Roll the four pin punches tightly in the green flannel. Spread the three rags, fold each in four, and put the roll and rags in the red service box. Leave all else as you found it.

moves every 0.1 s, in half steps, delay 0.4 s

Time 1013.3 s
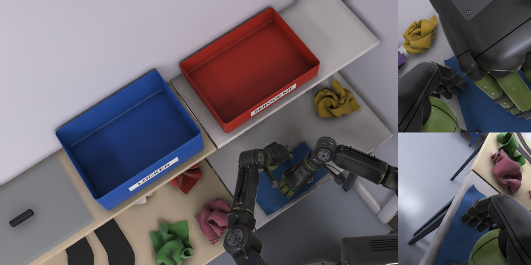C567 R540976387500600500417500445064t515507624i521586625m504587625r487587622l472589609e626932372 L525975410500600499417499444065t515493624i521413626m504413625r488413622l472411609e493907327

hold
hold
hold
hold
L498496495
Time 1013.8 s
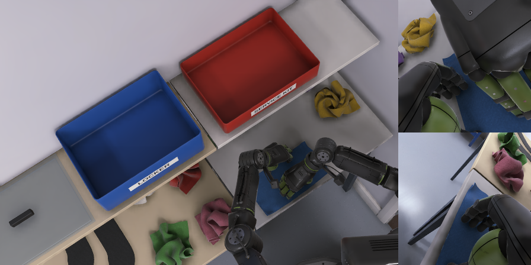C567 R540977386500600500417500445064t515507624i521586625m504587625r487587622l472589609e625932371 L525976410500600500417500444065t515493624i521413626m504413625r488413622l472411609e493907328

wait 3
R501500498
R501502498 L502500497
R499502497 L499502497
R499502497 L499502497
R499502497 L500502496
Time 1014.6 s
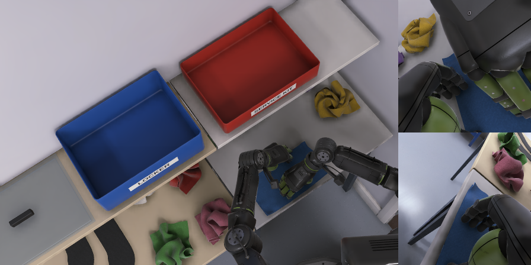C567 R540977387500600500417500445064t515507624i521586625m504587625r487587622l472589609e625932371 L525976410500600500417499444065t515493624i521413626m504413625r488413622l472411609e493907327

R499502497 L500502496
L500504496
R499502497
Ri500501500 L497502496500500500500
Lm501499501
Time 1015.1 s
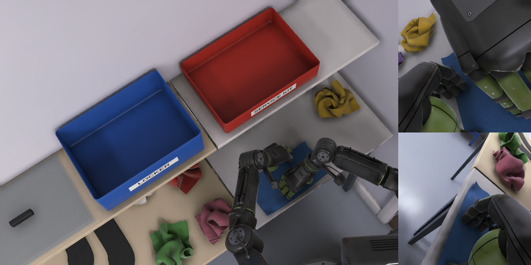C567 R540978387500600500417500445064t515507624i521586625m504587625r487587622l472589609e625933371 L525977410500600500417500444065t515493624i521413626m504414625r488413622l472411609e494907328

hold
Li499500500
hold
L500504496
Rm500500501
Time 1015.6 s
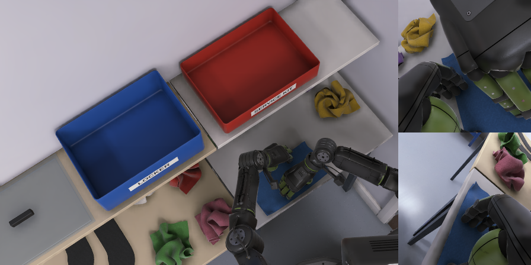C567 R540978387500600500417500445065t515507624i521586625m504586625r487587622l472589609e625933371 L525977410500600500417500444064t515493624i521413625m504414625r488413622l472411609e494908328

Rt500506500i500495500m500495500r500495500l500497500 Lt500494500i500504500m500505500r500504500l500505500
R501504498 L498502495
Ri500495500m500495500l500497500 Li501504500r500505500l500505500
Rt500505500i500495500m500495500r500495500l500497500 Lt500495500i501505500m500505500r500505500l500504500
R502502497t500505500i500495500m500495500r500495500l500496500 Lt500495500m500505500r500505500l500505500
Rt500505500i500495500m500495500r500495500 L497504496i500505500m500505500r500505500
R501504498t500504500i500495500m500495500r500494500l500497500 Lt500496500i500505500m500505500r500505500l500504500
Rt500504500i500495500m500495500r500494500l500497500 Lt500496500i500505500m500505500r500505500l500505500
Rt500504500i500495500m500495500r500494500l500496500 L497502496t500496500i500505500m500505500r500506500l500505500
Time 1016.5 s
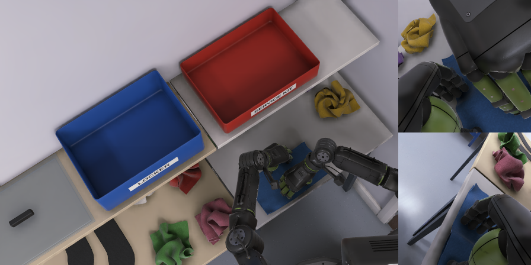C567 R540978387500600500417500445055t515511624i521582625m504581625r487581622l472585610e625933371 L525977410500600500417500444055t515488624i521418625m504419625r488419622l472417609e494908328

Rt500504500i500495500m500495500r500494500 Lt500496500i500505500m500504500r500506500l500505500
R501502498t500504500i500496500m500495500r500494500l500496500 Lt500496500i500505500m500504500r500506500l500505500
Rt500504500i500496500m500495500r500494500l500496500 Lt500496500i500505500m500504500r500506500l500505500
Rt500499500i500496500m500495500r500494500l500496500 L497504494t500496500i500505500m500504500r500506500l500505500
Rt500499500i500496500m500495500r500494500l500496500 Lt500496500i500505500m500504500r500506500l500505500
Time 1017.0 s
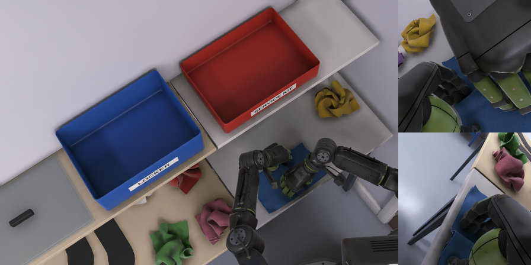C567 R540978387500600500417500445043t515516624i521576625m504573625r487572622l472579610e625933371 L526977410500600500417500444043t515483624i521424625m504426625r488427622l472425609e494908328

Ri500496500m500495500r500494500l500495500 Lt500496500i500505500m500504500r500506500l500505500
R501504498i500496500m500495500r500494500l500495500 L497502496t500495500i500505500m500504500r500506500l500506500
Ri500496500m500495500r500494500l500495500 Lt500495500i500505500m500505500r500506500l501506500
Ri500496500m500495500r500494499l501494500 L497504496t500495500i500505500m500505500r500506499l501506500
Ri500496500m500495500r500494499l501494500 Lt500495500i500506500m500505500r500506499l500506500
